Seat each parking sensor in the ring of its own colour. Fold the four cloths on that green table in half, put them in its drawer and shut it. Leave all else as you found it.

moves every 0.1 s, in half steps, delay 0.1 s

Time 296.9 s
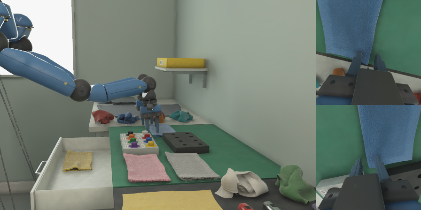C509 R495593615510599502598490518035e418538578 L487593664510599502402510482035e402546656

R498514501 L500514500
R498508501 L500510500
hold
hold
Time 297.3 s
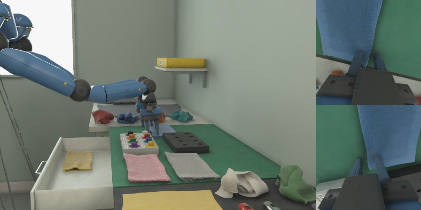C509 R495596615510599502598489518035e418538578 L487596664511599502402511482034e402546656

R500506500498500501496 L500504500500500500497
hold
R500504500501500502493 L499504498498500501493
R500504500 L502504499
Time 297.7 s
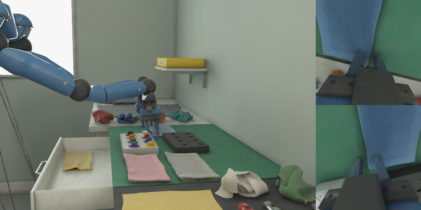C509 R495596616511599501598489518032e418538578 L487596664511599502402511482035e401546656

R500504500498500501496 L503502500501500502489
R500504500
R500502500501500502495 L500504500498500501496
R503502500 L503504500498500501500
